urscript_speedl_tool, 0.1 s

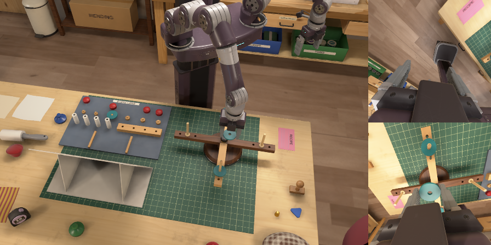R 176 1093 810, -1 100 1, -98 -1 19, 53. L 552 998 1222, 0 100 0, -91 0 -42, 94. Base. Camera 1311, -1 78 62, 100 1 0

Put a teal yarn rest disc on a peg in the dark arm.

speedl(in_tool([-0.086, -0.261, -0.061, 0.00, 0.00, 0.00]), a=5) # right
rq_move(130) # right
speedl(in_tool([0.000, 0.000, 0.000, 0.00, 0.00, 0.00]), a=5) # left
rq_move(0) # left
set_base([0.000, 0.000, 0.00])
